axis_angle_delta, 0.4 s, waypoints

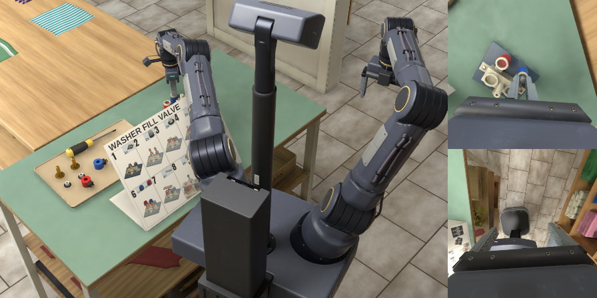R 418 -152 364, 0 0 -100, 0 -100 0, 110. L 477 636 67, 0 0 -100, 78 62 0, 13. Base. Camera -909 -441 1383, 62 39 -68, 51 -86 -2

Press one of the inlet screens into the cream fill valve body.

right position: 0.0 0.0 0.0; rotation: 0.68 -0.73 0.03 0.1
left position: 0.0 0.0 -0.5; rotation: -0.01 0.01 1.00 6.8; gripper: 0.0
base: 0.0 0.0 0.0
